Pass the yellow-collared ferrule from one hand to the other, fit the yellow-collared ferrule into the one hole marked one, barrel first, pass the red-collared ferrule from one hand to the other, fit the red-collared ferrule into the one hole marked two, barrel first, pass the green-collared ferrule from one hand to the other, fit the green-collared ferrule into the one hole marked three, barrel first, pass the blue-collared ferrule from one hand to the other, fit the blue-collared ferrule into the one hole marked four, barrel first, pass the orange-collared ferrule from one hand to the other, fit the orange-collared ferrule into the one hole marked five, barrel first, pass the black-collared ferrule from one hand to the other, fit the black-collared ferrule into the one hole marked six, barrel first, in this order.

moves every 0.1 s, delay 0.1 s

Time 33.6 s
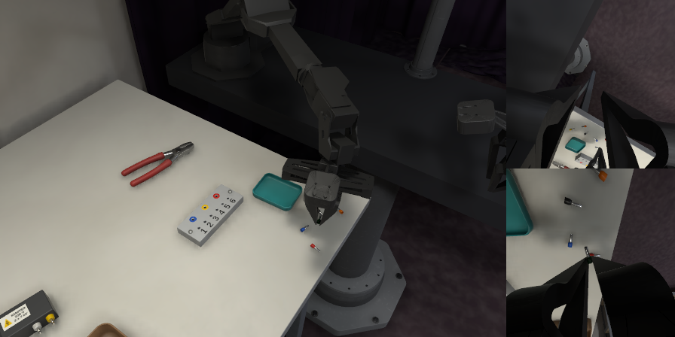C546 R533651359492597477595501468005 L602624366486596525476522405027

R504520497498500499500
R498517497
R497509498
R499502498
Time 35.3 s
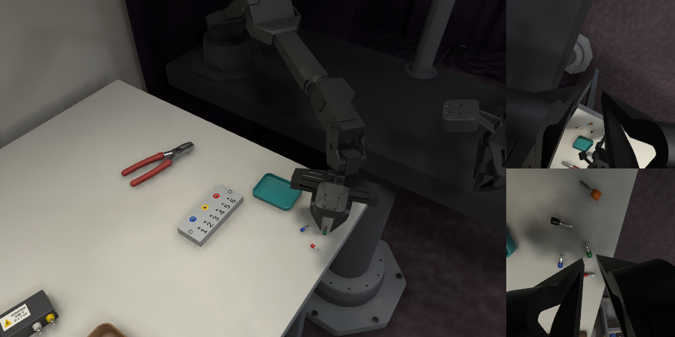C546 R534651360495597477596498472016 L593626368485595528463521409027

R454451504501492481500 L441507515501520510500
R450459506502492480500 L441508515501520511500
R452462507501491479500 L442508515502520511500
R457462509501491479500 L442507515502521511500
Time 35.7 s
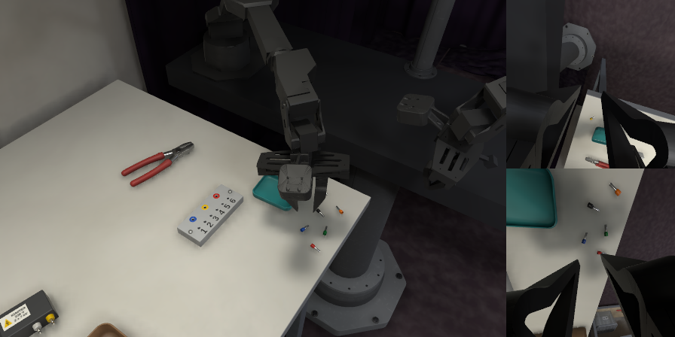C546 R520642362515598484597482481027 L576631373484593533441518421027

R459465510501490478500 L442507516502521511500
R459472510502490478500 L443506517501521511500
R458475508502491479500 L443506518501520512500
R459476507501492480500 L443506518501520512500
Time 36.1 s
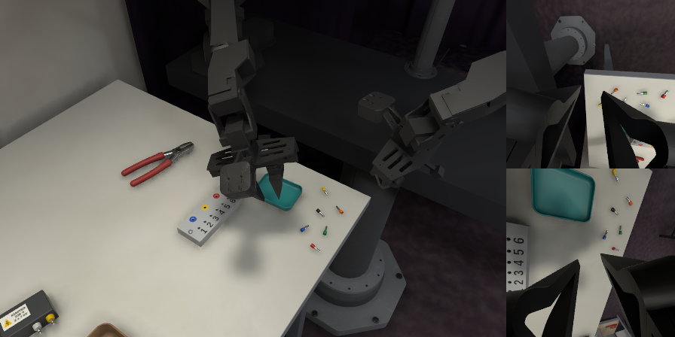C546 R506637366539592493592461492027 L558635377483591538423511438027

R465477505500493482500 L446507517502519512500
R471482504499494485500 L451508514502517511500
R480484502499495489500 L461509511501512509500
R490487500 L472511507
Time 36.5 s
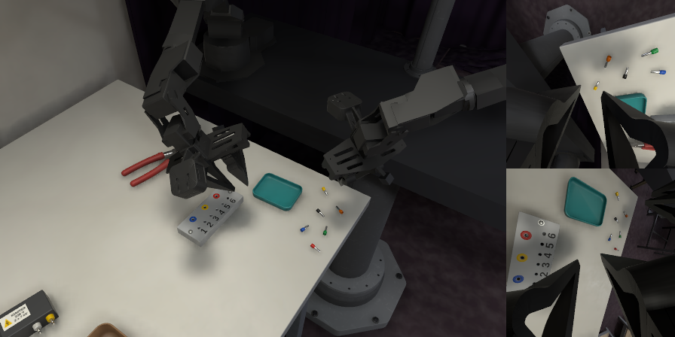C546 R494633369555583499583445497027 L543640382481588543410503456027

L482508505
L489503503
hold
hold
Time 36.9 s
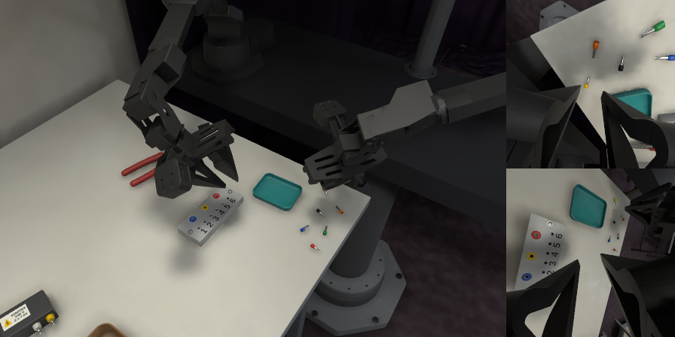C546 R492632369558581500581442498027 L539645383482588544409501459027

hold
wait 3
L497495506500501503490
L499499510
L500507511
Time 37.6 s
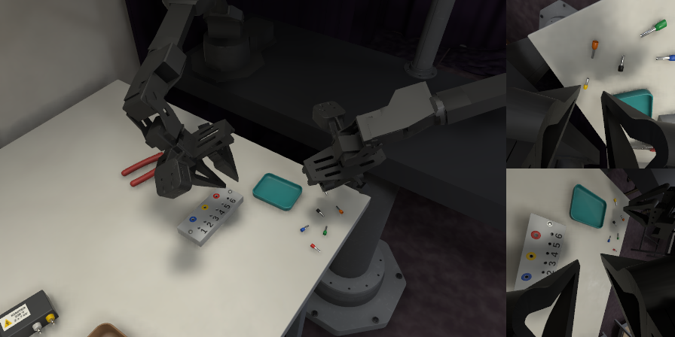C546 R492632369558581500581442498027 L538645383481588544409501459017

L501512510
L499513506500500502500
L498512503
L495506502
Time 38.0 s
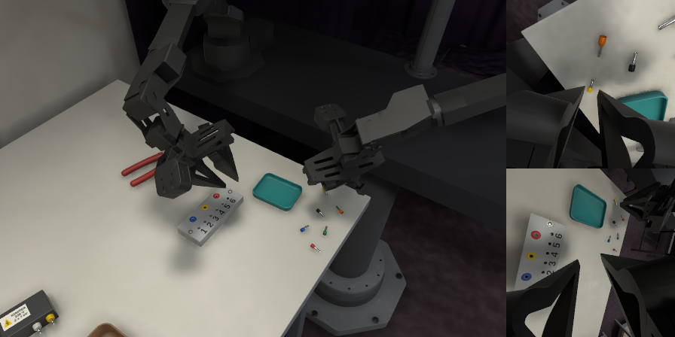C546 R492632369558581500581442498027 L539650386480588544408500460017

L494501503
L494499503
L494497503
L494496502501500502500
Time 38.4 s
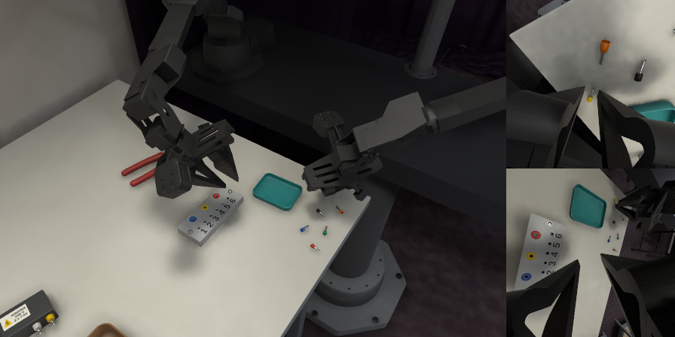C546 R492632369558581500581442498027 L539653386481588544409501459017

L494496502501500502495
hold
L494496502500500502500
hold
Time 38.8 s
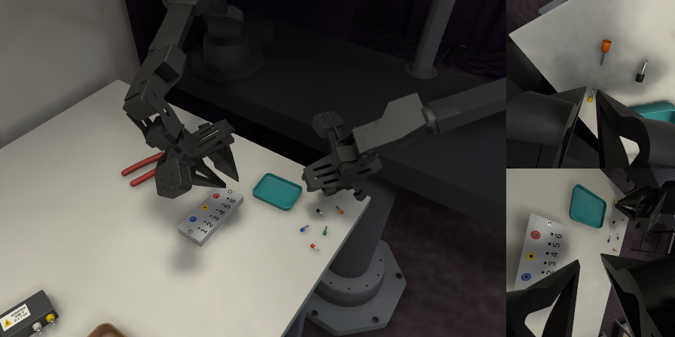C546 R492632369558581500581442498027 L539653386481588544409501459013

L494496502500500502487
hold
hold
hold
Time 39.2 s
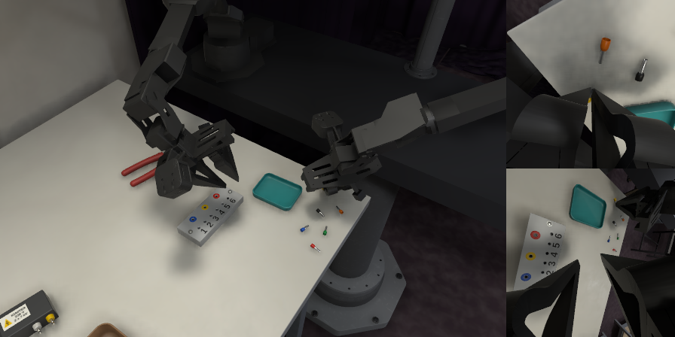C546 R492632369558581500581442498027 L539653386481588544409501459003

R498480502492505503496 L494474501500501504500
R494470508488510506500 L491454500501500506500
R490460514483515509500 L482440496504497510500
R487454517480517510500 L471433491507493516500
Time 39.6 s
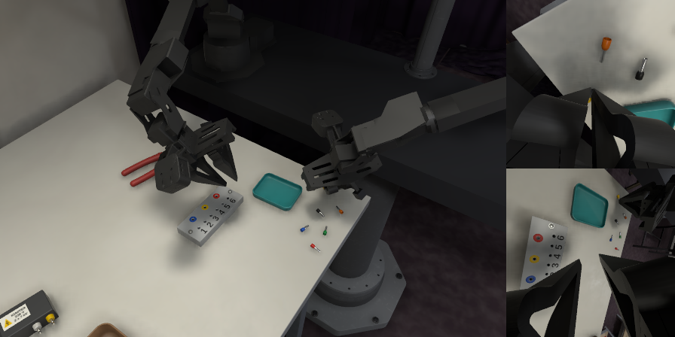C546 R491630372554583491583445494023 L538649386481587545409502459003

R486460520480518509500 L462445486510488518500
R486465521481518508500 L459461483512485518500
R487467521481518507500 L457468482513484518500
R490471519482517506500 L457470483514485518500
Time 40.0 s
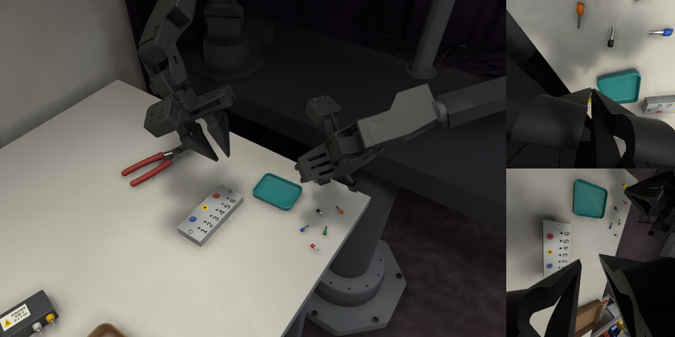C546 R487623379542584466587452487023 L528639382462577551416493447003

R495486512486513504500 L457473483514485517500
R500500504491509502500 L457474483515485517500
R504504500 L457473481516486517500
R504499498 L458472480517487517500
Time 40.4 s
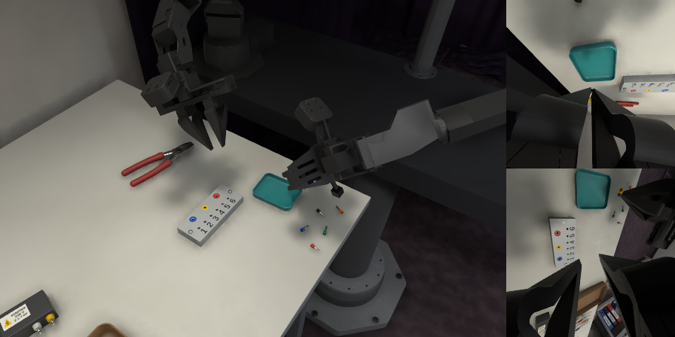C546 R486623382534582454586453481023 L516634378442560555426490434003

L460471479517487517500
R501492498497500501500 L461471479518488517500
L462471481518489516500
L463471483519490516500
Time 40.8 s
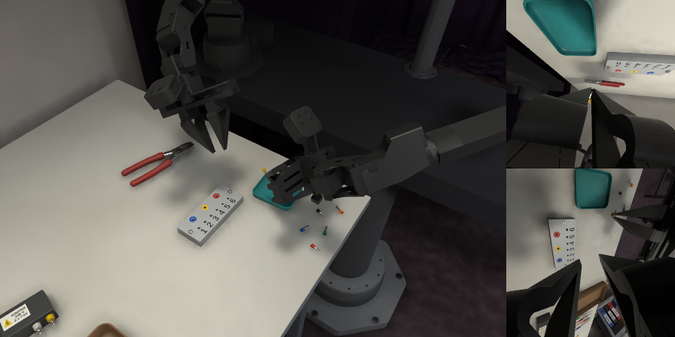C546 R486624382534581453586453481023 L504629372427539556436492423003

L463469484519492516500
L464468487518493516500
L468471494514495512500
L474475502509498508500
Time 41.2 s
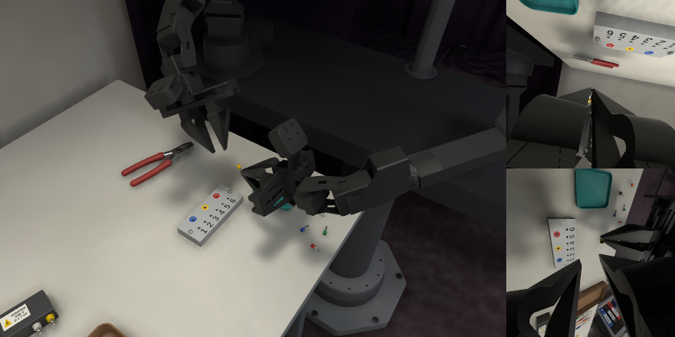C546 R486624382534581453586453481023 L493623368419518555443499418003

L482480506
hold
L495485506
hold
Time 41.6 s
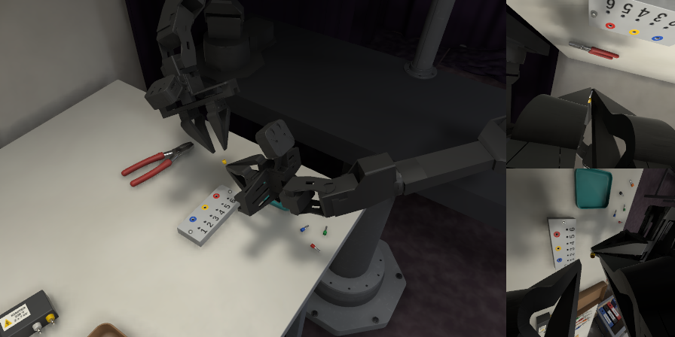C546 R486624382534581453586453481023 L490622369418514556444501417003

R501491499
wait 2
R503494493497500500497
R504497488
R505501489
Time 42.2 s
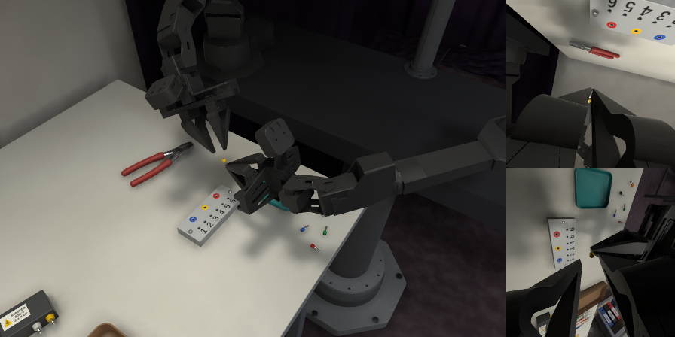C546 R486625381534581453586453481020 L490622369418514556444501417003

R506503492
R505502494
R505503496
R505504497
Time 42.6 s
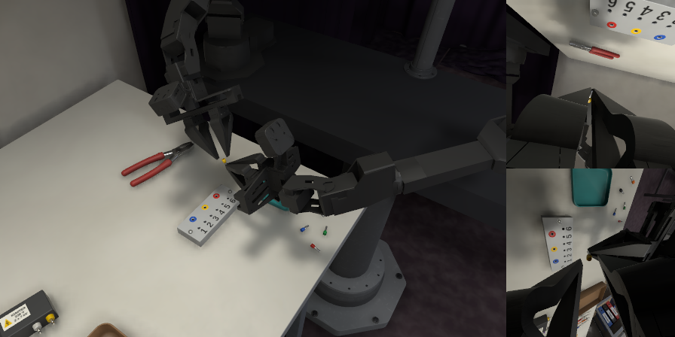C546 R488627380534581452586453482020 L490622369418514556444501417003

R504503497
hold
hold
hold
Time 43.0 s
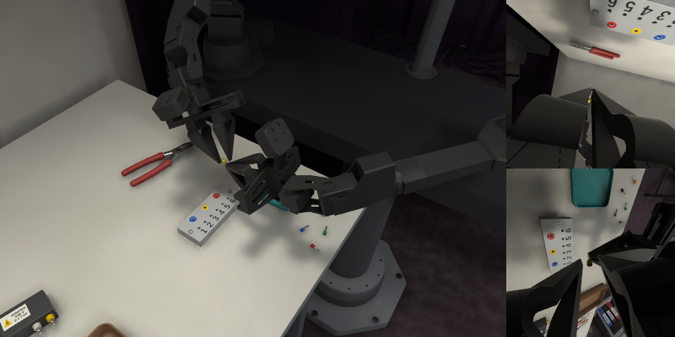C546 R488628379534581452586453482020 L490622369418514556444501417003

R502497499499500500496
hold
hold
hold
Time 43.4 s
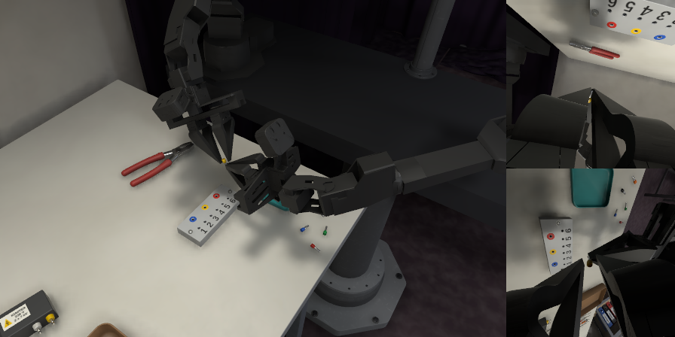C546 R489628379534581452586453482016 L490622369418514556444501417003

hold
hold
R500494496
R499492494
R499491494
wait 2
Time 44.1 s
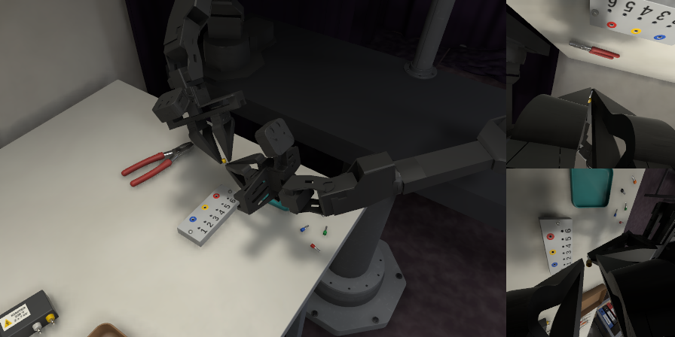C546 R489628379534581452586453482016 L489622369418514556444501417003

hold
R499492495498500500484
hold
R500492495
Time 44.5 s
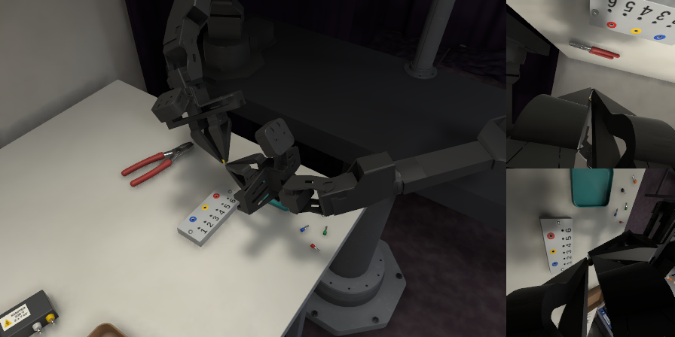C546 R488628379534581453586453482005 L489622369418514556444501417003

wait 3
L498486500500499503513
hold
hold
L499487501500500502500
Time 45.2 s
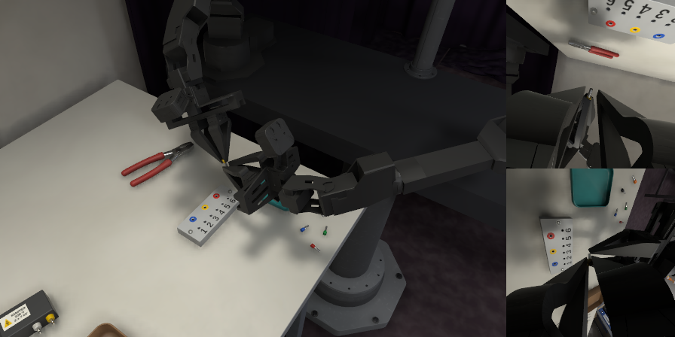C546 R488628379534581453586453482005 L489621369418513555444501417016

R497488496498500501500 L504482498500500503500
R493480496499499503500 L513473491499500504500
R488483491501498508500 L524468483496500502500
R483494482505495513500 L532463477493500498500
